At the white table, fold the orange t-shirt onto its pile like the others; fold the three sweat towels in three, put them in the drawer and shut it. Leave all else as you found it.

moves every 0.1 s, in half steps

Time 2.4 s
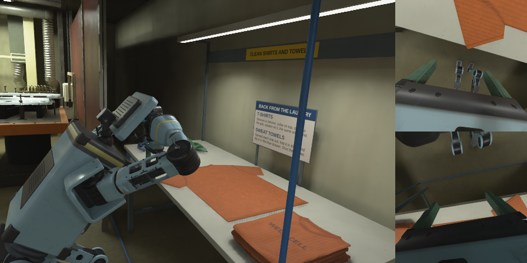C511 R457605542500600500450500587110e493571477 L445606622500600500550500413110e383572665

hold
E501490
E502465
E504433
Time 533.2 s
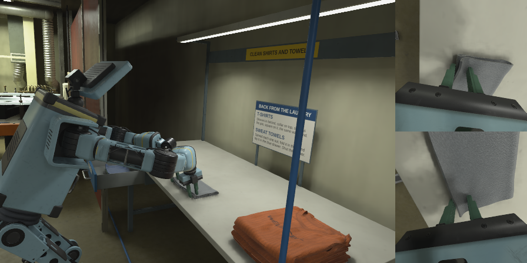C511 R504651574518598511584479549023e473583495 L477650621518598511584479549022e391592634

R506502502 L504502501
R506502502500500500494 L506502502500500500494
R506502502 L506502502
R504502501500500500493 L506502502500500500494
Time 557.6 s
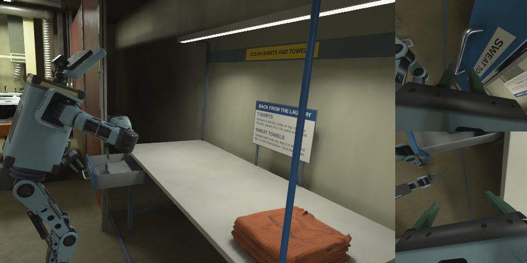C511 R391625637508600504586491550110e420580567 L306674702571569490568435534034e205589716

L505520494506500484500
L504512496
hold
hold
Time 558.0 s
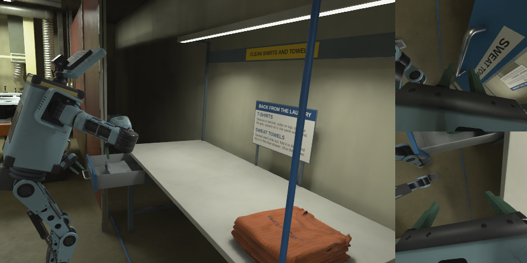C511 R391625637508600504586491550110e420580567 L307676701576564492563429532034e204593711

L500502500
L507510498
L515520498
L523524499e516532488
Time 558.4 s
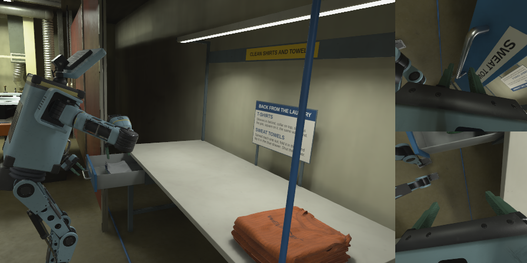C511 R391625637508600504586491550110e420580567 L309679701576564492563430533034e206595711

L525524499
L523520499
L520516499501500499490
L514510499
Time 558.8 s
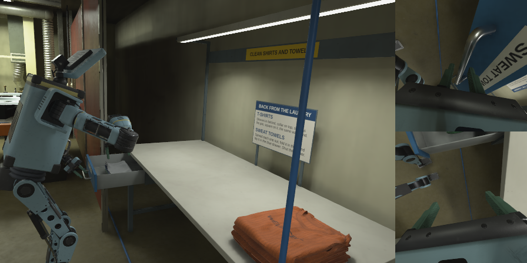C511 R391625638508600504586491550110e420580567 L314683701576564492563429532025e209601709

L508506500
Le501506493
hold
hold
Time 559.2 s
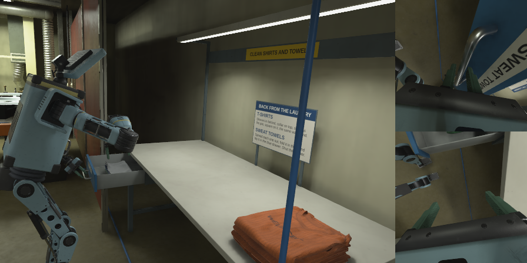C511 R391625637508600504586491550110e420580567 L315684701577564492563429532024e210603708

L500500500501500501475
hold
hold
hold
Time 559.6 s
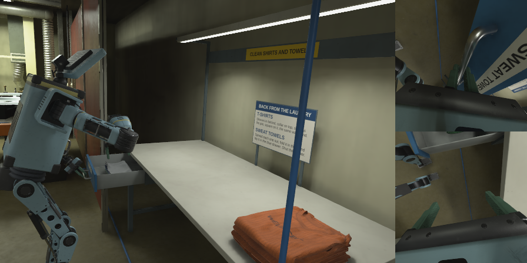C511 R391625638508600504586491550110e420580567 L315684700576564492563429533014e210603707

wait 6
L503500503
L509500505
L516500509
L523500513
L528500517e516514503
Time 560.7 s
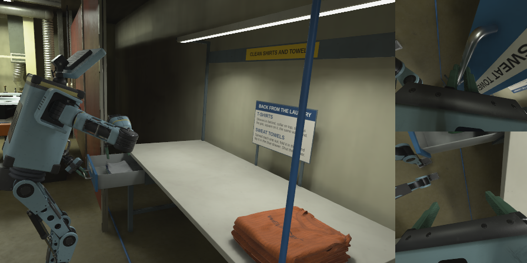C511 R391625637508600505586491550110e420580567 L316684701576564492563430533014e211604708

L529500518e517516499
L532500518e518518500
L534500519e520520505
L535500521
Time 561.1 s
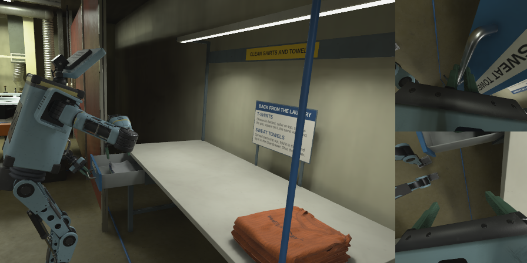C511 R391625637508600504586491550110e420580567 L322684704576564491563430533014e214607709

L539500522
L542500524
L542500524
L544500526
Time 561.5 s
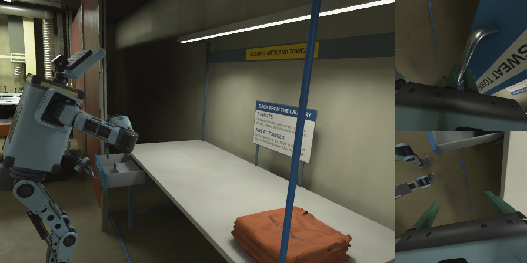C511 R391625637508600504586491550110e420580567 L328684707576564491563430533014e220610711

L544500526
L545500527
L545500527
L547500528
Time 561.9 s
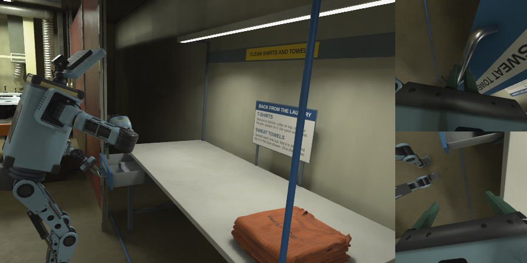C511 R391625637508600504586491550110e420580567 L338684712576564491563430533014e226613715

L550500528
L550500528
L548500530
L547500528
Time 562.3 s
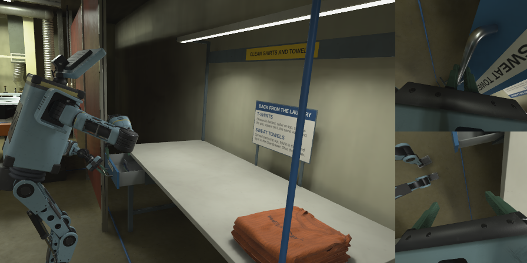C511 R391625637508600504586491550110e420580567 L347684717576564491563430533014e234616718

L548500530
L548500530504500501500
L548500530
L548500530
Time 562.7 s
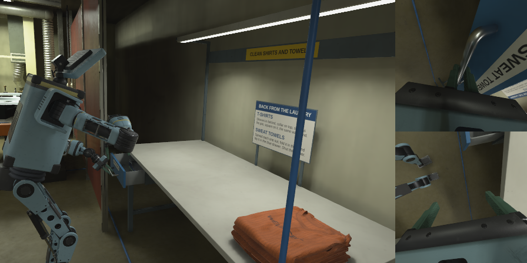C511 R391625637508600504586491550110e420580567 L356683722576564491563430533014e243618721

L548500530
L547500528
L543500527
L543500527
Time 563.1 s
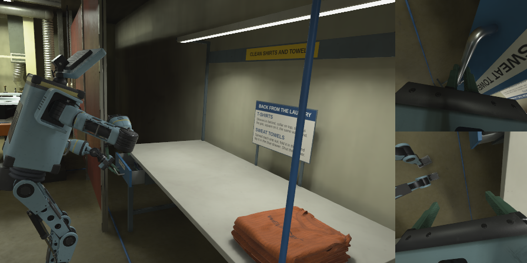C511 R391625637508600504586491550110e420580567 L365683726576564491563430533014e251619723

L543500527
L541500526
L538500526
L537500525
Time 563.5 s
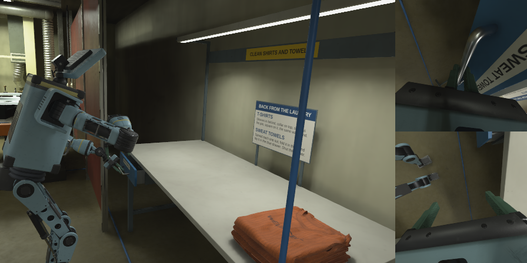C511 R391625637508600504586491550110e420580567 L373683730576564490563430533014e259620725

L534500522
L531498522
L530498521
L527498521
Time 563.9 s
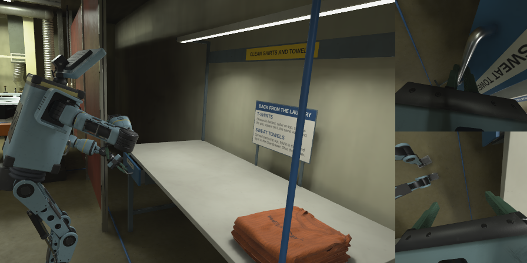C511 R391625637508600504586491550110e420580567 L379683733576564490563430533014e265619726

L524498518
L521500516
L518500516
L515500513
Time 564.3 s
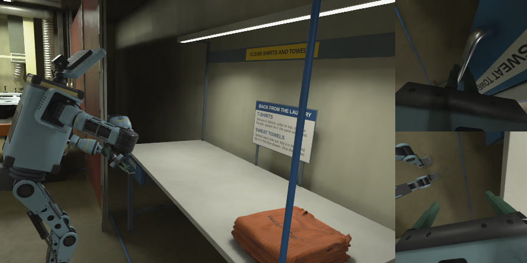C511 R391625637508600505586491550110e420580567 L382683735576564490563430533014e269619727

L513500512
L512500513
L511500512
L509500511
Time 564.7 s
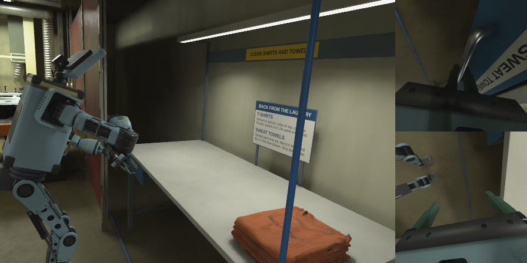C511 R391625637508600505586491550110e420580567 L384683735576564490563430533014e271619727

hold
hold
hold
L508500509
L509500511
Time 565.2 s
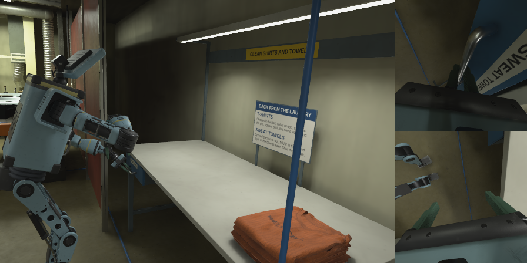C511 R391625637508600505586491550110e420580567 L384683736576564491563430533014e271619727

L511500512
L512500513
L516500515
hold
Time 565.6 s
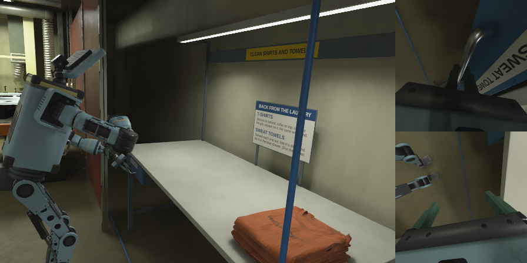C511 R391625637508600505586491550110e420580567 L384683736576565490564430534014e272619727

L518500516
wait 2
L511498512
L505498510504500498510
L502498507
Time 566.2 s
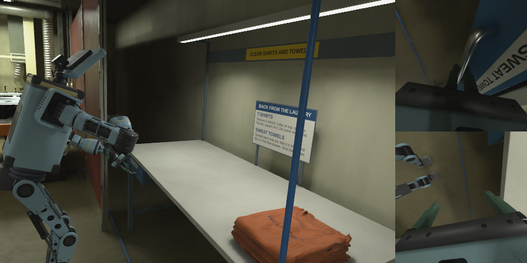C511 R391625637508600505586491550110e420580567 L384683736576565490564430534014e272619727

L499502501503500500508
L496502496503500500500
L497500497503500500506
L496498499
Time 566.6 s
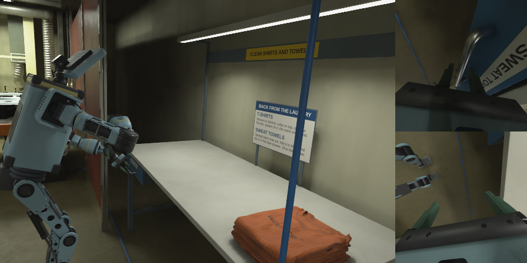C511 R391625637508600504586491550110e420580567 L384683736576564492563429532034e271619727

L494496500
L489490501
L482484502
L475478501
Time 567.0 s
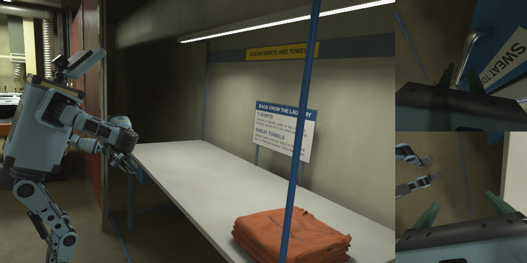C511 R391625637508600504586491550110e420580567 L382681737576564492563429532034e268619727

L470474500500500500506
L466472502
L465474503500500500512
L462472501
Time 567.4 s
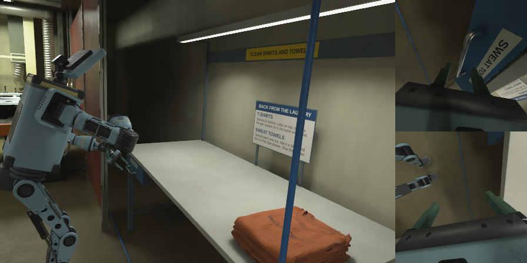C511 R391625637508600504586491550110e420580567 L374675737576565493563429532049e259616729

L457470497499500501516
L452468494498500509500
L449470492498498514520
L447472490497494519500
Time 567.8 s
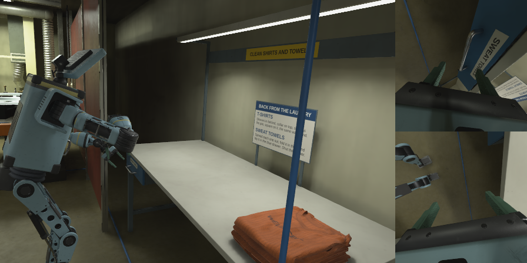C511 R391625638508600504586491550110e420580567 L364669737572569493567433533078e249612732

L446476489497494521520
L447476487497494521500
L451480486497496519514
L458484484498496517500
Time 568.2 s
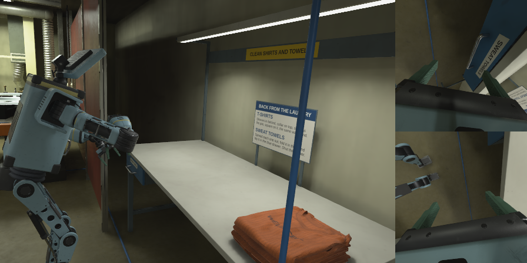C511 R391625637508600504586491550110e420580567 L353664734561579494574445538110e242607734

L465486488498496514500
L480494493
hold
L501500499
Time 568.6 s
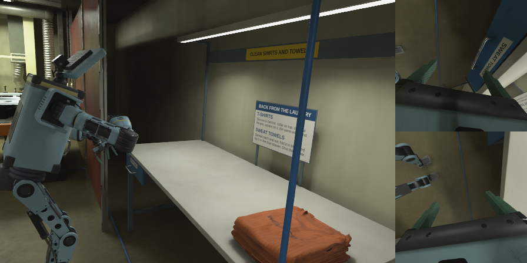C511 R391625637508600504586491550110e420580567 L348662732556582494577450540110e240605735

hold
hold
L500500500
hold
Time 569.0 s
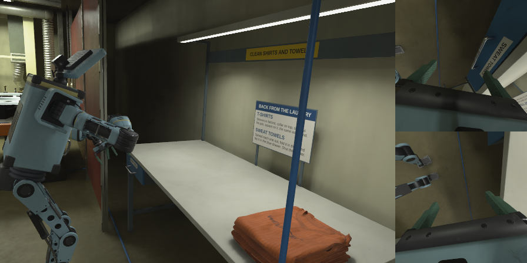C511 R391625637508600504586491550110e420580567 L348662732557582494577450540110e240605735

hold
hold
hold
hold
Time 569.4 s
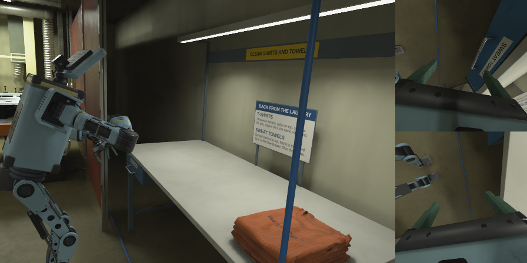C511 R391625638508600504586491550110e420580567 L348662732557582494577450540110e240605735

done
